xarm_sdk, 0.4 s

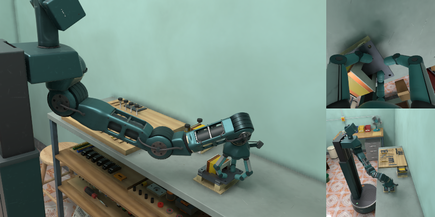R 502 -390 47, -1 -1 -100, -79 -61 1, 35, tips 0 -30 138, 15 9 137, -26 15 138. Base. Camera -315 -943 665, 61 71 -36, 77 -64 5
arm.set_servo_cartesian([502.5, -390.4, 47.4, 179.3, -0.3, -52.6])
arm.set_gripper_position(202)
arm.move_thumb(0.0, -29.8, 137.8)
arm.move_index(15.0, 8.6, 137.2)
arm.move_middle(-26.4, 15.2, 137.5)
base.move(0.0, 0.0, 0.0)

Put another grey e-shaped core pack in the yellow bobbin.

arm.set_servo_cartesian([503.1, -398.0, 55.8, 179.2, -0.2, -52.7])
arm.set_gripper_position(205)
arm.move_thumb(0.0, -29.7, 136.7)
arm.move_index(15.3, 8.2, 137.2)
arm.move_middle(-26.7, 14.9, 137.5)
